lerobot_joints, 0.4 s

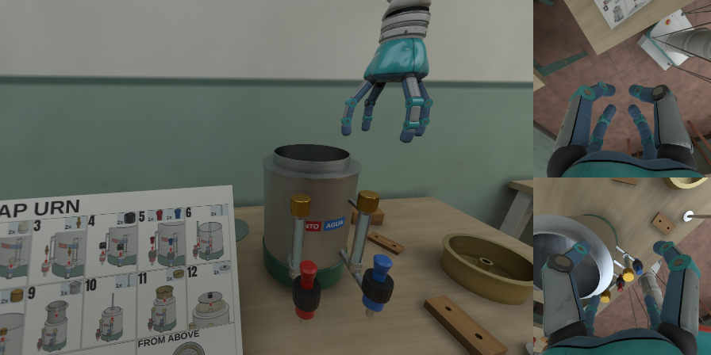R joints 62 95 -51 121 -76 91 73, 355 -397 350, 0 1 -100, -86 51 1, 108, tips 0 -61 123, 60 0 123, 0 61 123, -61 0 123. L joints 61 87 -49 125 -80 92 -42, 355 350 332, -1 -1 -100, -10 -100 1, 30, tips 0 22 123, 22 0 123, 0 -22 123, -22 0 123. Torso joints 500. Base. Camera 156 -48 394, 80 -48 -36, -51 -86 0
{"right_j1.pos": 62.0, "right_j2.pos": 95.4, "right_j3.pos": -50.8, "right_j4.pos": 121.5, "right_j5.pos": -75.8, "right_j6.pos": 90.6, "right_j7.pos": 73.4, "right_grip.pos": 86, "right_thumb_x.pos": 0.0, "right_thumb_y.pos": -60.7, "right_thumb_z.pos": 123.1, "right_index_x.pos": 60.3, "right_index_y.pos": 0.0, "right_index_z.pos": 123.5, "right_middle_x.pos": 0.0, "right_middle_y.pos": 60.7, "right_middle_z.pos": 123.2, "right_ring_x.pos": -60.8, "right_ring_y.pos": 0.0, "right_ring_z.pos": 123.1, "left_j1.pos": 61.0, "left_j2.pos": 87.2, "left_j3.pos": -48.9, "left_j4.pos": 125.1, "left_j5.pos": -79.6, "left_j6.pos": 92.3, "left_j7.pos": -42.3, "left_grip.pos": 24, "left_thumb_x.pos": 0.0, "left_thumb_y.pos": 21.7, "left_thumb_z.pos": 123.2, "left_index_x.pos": 21.6, "left_index_y.pos": 0.0, "left_index_z.pos": 123.1, "left_middle_x.pos": 0.0, "left_middle_y.pos": -21.7, "left_middle_z.pos": 122.7, "left_ring_x.pos": -21.8, "left_ring_y.pos": 0.0, "left_ring_z.pos": 122.7, "t1.pos": 500.3, "forward.pos": 0.0, "left.pos": 0.0, "turn_left.pos": 0.0}

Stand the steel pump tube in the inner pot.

{"right_j1.pos": 62.1, "right_j2.pos": 95.4, "right_j3.pos": -50.8, "right_j4.pos": 121.8, "right_j5.pos": -75.7, "right_j6.pos": 90.7, "right_j7.pos": 73.7, "right_grip.pos": 86, "right_thumb_x.pos": 0.0, "right_thumb_y.pos": -61.1, "right_thumb_z.pos": 123.6, "right_index_x.pos": 60.6, "right_index_y.pos": 0.0, "right_index_z.pos": 123.4, "right_middle_x.pos": 0.0, "right_middle_y.pos": 60.6, "right_middle_z.pos": 123.5, "right_ring_x.pos": -60.5, "right_ring_y.pos": 0.0, "right_ring_z.pos": 123.4, "left_j1.pos": 60.8, "left_j2.pos": 87.6, "left_j3.pos": -48.8, "left_j4.pos": 125.3, "left_j5.pos": -79.6, "left_j6.pos": 92.1, "left_j7.pos": -42.4, "left_grip.pos": 24, "left_thumb_x.pos": 0.0, "left_thumb_y.pos": 22.2, "left_thumb_z.pos": 122.7, "left_index_x.pos": 21.7, "left_index_y.pos": 0.0, "left_index_z.pos": 123.1, "left_middle_x.pos": 0.0, "left_middle_y.pos": -21.7, "left_middle_z.pos": 122.6, "left_ring_x.pos": -21.7, "left_ring_y.pos": 0.0, "left_ring_z.pos": 122.8, "t1.pos": 500.3, "forward.pos": 6.2, "left.pos": 7.3, "turn_left.pos": -12.5}
